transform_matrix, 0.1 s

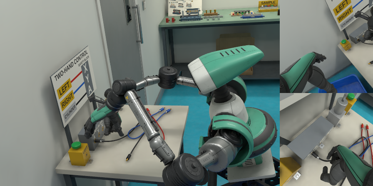R 637 23 68, 13 52 -84, 17 -85 -50, 14, tips 17 27 106, 17 67 108, 6 44 74, -10 40 66, -22 40 59. L 509 298 279, 0 0 -100, -100 0 0, 96, tips 15 12 123, 21 -106 124, 4 -106 125, -13 -107 122, -28 -104 102. Base. Camera 88 1185 892, 26 -86 -43, -96 -24 -12
right matrix: 0.976 0.174 0.134 0.637 0.079 -0.848 0.524 0.023 0.205 -0.501 -0.841 0.068; gripper: 0.014; thumb: 0.017 0.027 0.106; index: 0.017 0.067 0.108; middle: 0.006 0.044 0.074; ring: -0.010 0.040 0.066; little: -0.022 0.040 0.059
left matrix: 0.001 -1.000 -0.001 0.509 -1.000 -0.001 -0.001 0.298 0.001 0.001 -1.000 0.279; gripper: 0.096; thumb: 0.015 0.012 0.123; index: 0.021 -0.106 0.124; middle: 0.004 -0.106 0.125; ring: -0.013 -0.107 0.122; little: -0.028 -0.104 0.102
base: 0.000 0.000 0.000

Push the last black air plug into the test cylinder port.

right matrix: 0.945 0.318 0.075 0.622 0.244 -0.840 0.484 0.028 0.217 -0.439 -0.872 0.077; thumb: 0.017 0.026 0.106; ring: -0.010 0.040 0.065; little: -0.021 0.039 0.059
left matrix: 0.001 -1.000 0.000 0.509 -1.000 -0.001 0.000 0.298 0.000 0.000 -1.000 0.279
